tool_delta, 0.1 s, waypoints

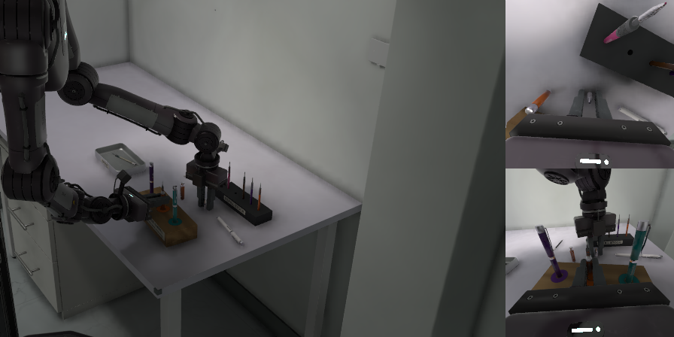R -185 923 1478, 71 21 67, 69 0 -72, 10. L -74 982 1556, 0 100 0, 83 0 -55, 20. Base. Camera 998, 3 48 87, 100 -6 0

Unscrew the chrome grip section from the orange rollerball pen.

R500500500499500501491 L500500500500500499505 B500500500
